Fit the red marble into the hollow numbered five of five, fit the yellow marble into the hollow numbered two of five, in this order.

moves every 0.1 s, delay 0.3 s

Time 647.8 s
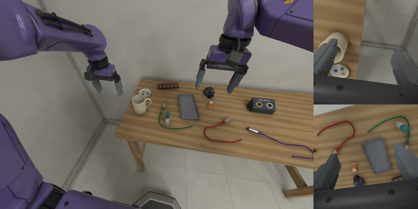C546 R548563328500600500402500521094e593523259 L445588353500600500402500521094e445508273

hold
B504500495
B516500483
B531499466
L503502505 B544498451
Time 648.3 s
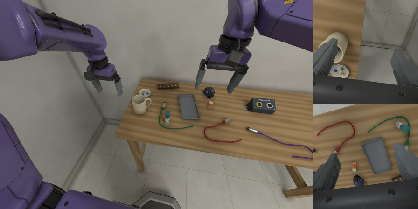C546 R548563328500600500402500521094e593523259 L445588353500600500402500521094e445508273

R505504506 B554497440
R504502502 L504501503 B559497436
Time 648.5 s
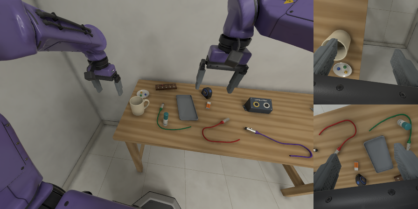C546 R548562329500600501402500521094e594523261 L445587354500600501402500521094e446508274

B559496435
B555497439
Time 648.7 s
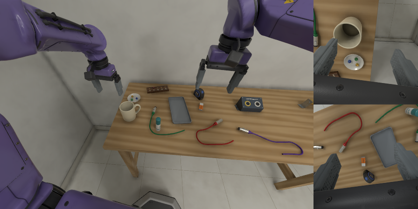C546 R548563328500600500402500521094e593523259 L445588353500600500402500521094e445508273

B547498449
B535499464
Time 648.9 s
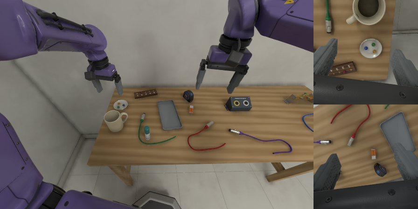C546 R548563328500600500402500521094e593523258 L445588353500600500402500521094e445508272

B519499479
R497497496 L497498496
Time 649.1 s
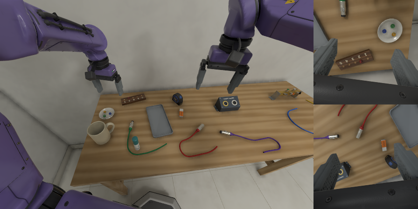C546 R548563328500600500402500521094e592523258 L445588353500600500402500521094e445508272

R496497495
L497498496
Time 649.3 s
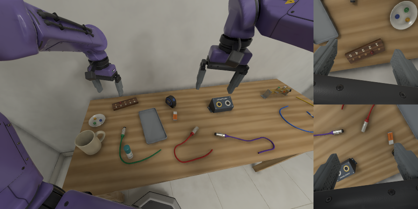C547 R548564328499600499402500521094e592523257 L445588353500600499402500521094e445508271

hold
hold
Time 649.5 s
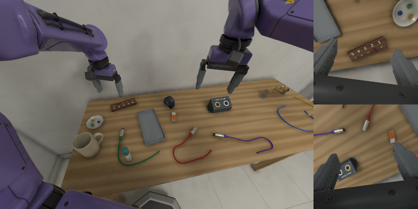C546 R548563328500600500402500521094e593523259 L445588353500600500402500521094e445508273

hold
R500499499
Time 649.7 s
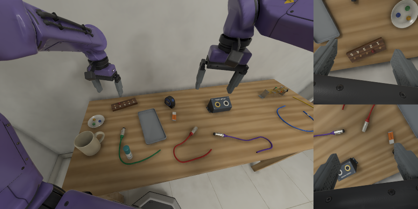C546 R548563328500600500402500521094e593523259 L445588353500600500402500521094e445508273

hold
hold
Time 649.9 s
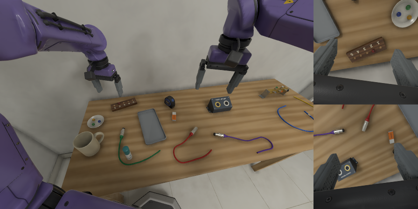C546 R548563328500600500402500521094e592523258 L445588353500600500402500521094e445508272

hold
L498510509500494500460
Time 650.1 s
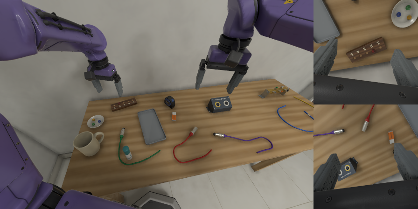C546 R548563328500600500402500521094e593523259 L445588353500600500402500521094e445508273

L495520517500488500460
L492533529500483500460
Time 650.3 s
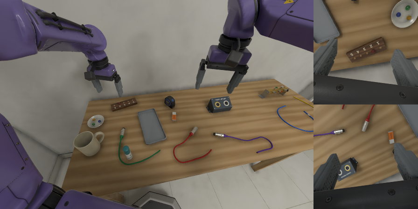C546 R548563328500600500402500521094e593523259 L445588353500600500402500521094e445508273

L490543538500481500469
L489549543500481500500
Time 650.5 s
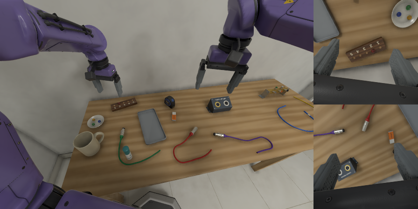C546 R548563328500600500402500521094e593523259 L445590355500600500401500516058e445509275

L488551544500481500500
L489549542501481500500
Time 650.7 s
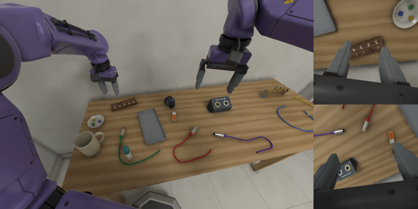C546 R548563328500600500402500521094e593523259 L443596360500600500400500506027e446512282

L489545539501480500500
L491538533501480500500
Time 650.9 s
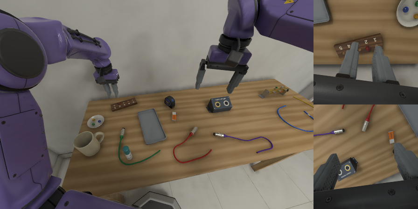C546 R548563328500600500402500521094e593523259 L442604367500600499400500496027e446517290

L493529526501481501500
L496519516501486501500
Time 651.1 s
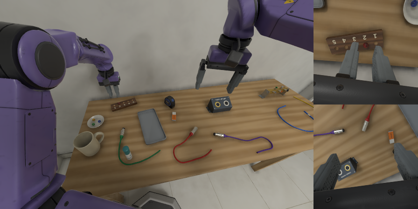C546 R548563328500600500402500521094e593523259 L440611373500600499401500485027e446523297

hold
L500503503501497500500
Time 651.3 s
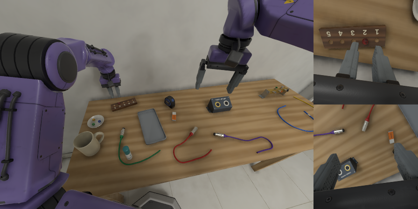C546 R548563328500600500402500521094e593523259 L439616378500600499403500475027e446528302

hold
hold
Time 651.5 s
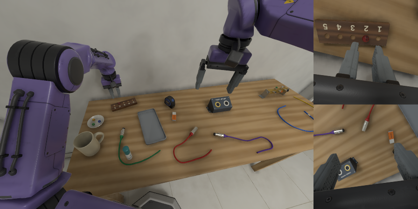C546 R548563328500600500402500521094e593523259 L438619380500600499405500469027e447530303

L500500500
L500503500
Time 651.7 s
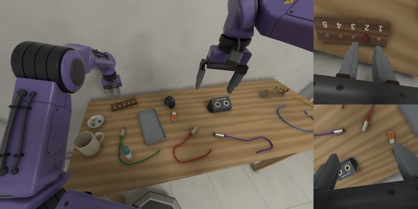C546 R548563328500600500402500521094e593523259 L438619380500600500405500468027e447531304

L499521499
L499539499
L499543499
